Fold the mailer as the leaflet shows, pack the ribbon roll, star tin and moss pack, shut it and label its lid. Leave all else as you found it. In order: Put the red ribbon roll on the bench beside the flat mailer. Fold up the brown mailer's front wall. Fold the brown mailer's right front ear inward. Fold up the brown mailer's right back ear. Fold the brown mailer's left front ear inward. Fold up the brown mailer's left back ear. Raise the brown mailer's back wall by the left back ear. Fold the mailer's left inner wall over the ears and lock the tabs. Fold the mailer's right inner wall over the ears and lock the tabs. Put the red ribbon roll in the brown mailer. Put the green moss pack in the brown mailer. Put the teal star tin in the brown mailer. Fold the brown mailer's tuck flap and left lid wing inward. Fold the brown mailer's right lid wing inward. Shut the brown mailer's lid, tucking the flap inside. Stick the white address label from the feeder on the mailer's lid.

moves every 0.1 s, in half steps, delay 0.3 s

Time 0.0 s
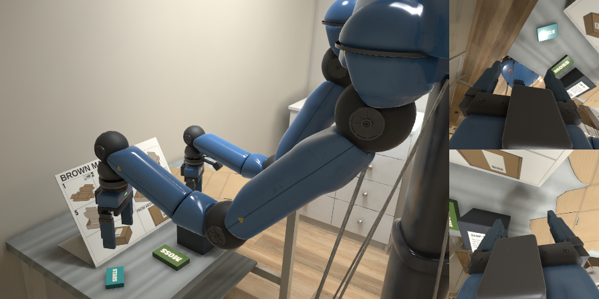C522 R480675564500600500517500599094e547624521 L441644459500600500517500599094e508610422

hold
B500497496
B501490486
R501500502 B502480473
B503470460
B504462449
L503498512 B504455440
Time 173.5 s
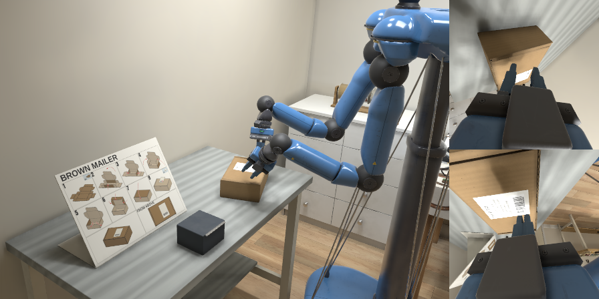C522 R543664637489592463598504481010e624639660 L530666606458574552420443517040e629646558

R515476581512488526540 L517480434493494500500
R510480563509492521500 L513486446494496499500
R507490536508496512500 L506492470
hold
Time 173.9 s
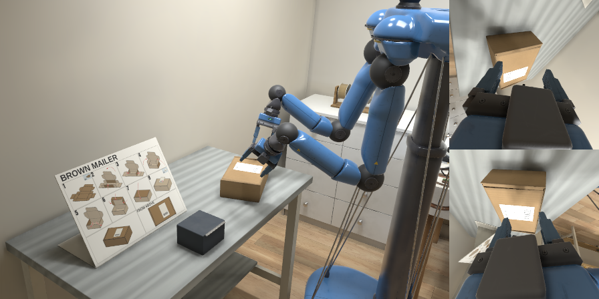C522 R547657657472591469596527492068e632642665 L533656594456577547419444517093e630646557

R498502501500500500500 L500500500498500501500
hold
hold
hold
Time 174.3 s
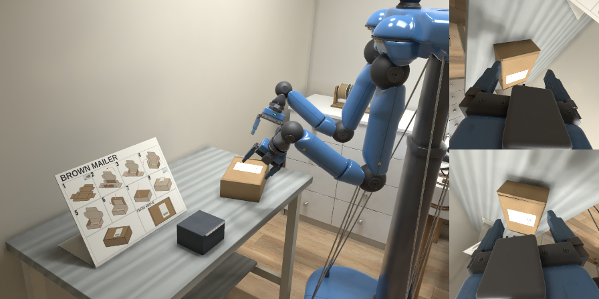C522 R549654666464589473593536498093e636643666 L535654587456578544419444517094e631646557

hold
hold
hold
hold
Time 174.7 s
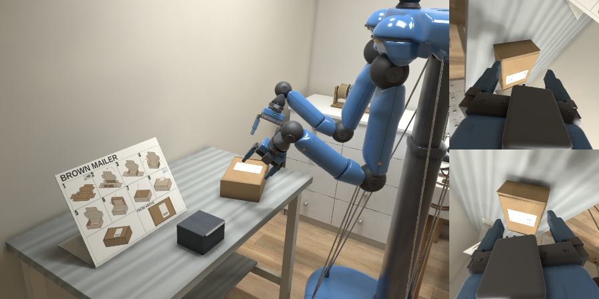C522 R548654666464589472593536497093e636643667 L535654587455578544419444517094e631646557

hold
hold
hold
hold
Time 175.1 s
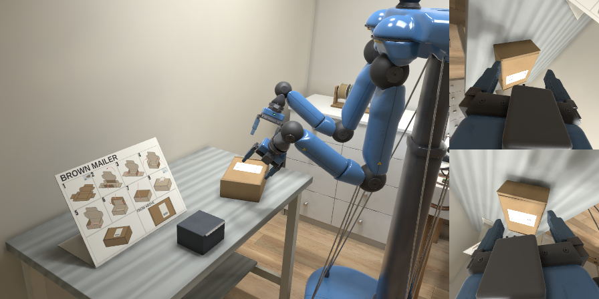C522 R548654666464589472593536497093e636643667 L535654587455578544419444517094e631646557

hold
hold
hold
hold
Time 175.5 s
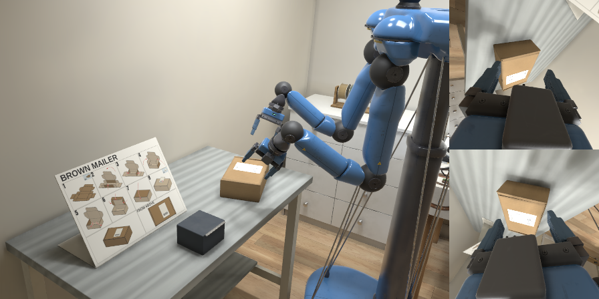C522 R548654666464589472593536497093e636643667 L535654587455578544419444517094e631646557

done
